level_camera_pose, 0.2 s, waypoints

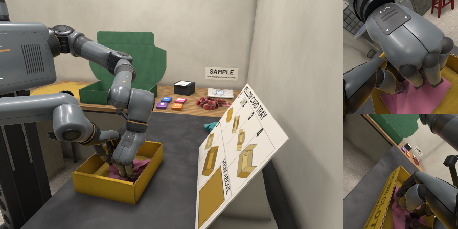R -192 404 652, 19 98 9, 36 -15 92, 0, tips 16 40 123, 24 54 125, 6 54 125, -13 48 121. L -130 422 607, 9 98 20, 44 -22 87, 0, tips 16 -37 125, 24 -53 126, 6 -52 126, -13 -47 121. Base. Camera 444, 0 35 93, 100 -1 0
R452601413519598509536485592000t500500500i500500500m500500500r500500500 L468605402509598520544478587000t500500500i500500500m500500500r500500500 B500500500

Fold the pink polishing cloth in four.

R452601413520597509536484592000t502508497i499494498m500497499 L467606402509598520544478587000t502483494i499511496m500507497
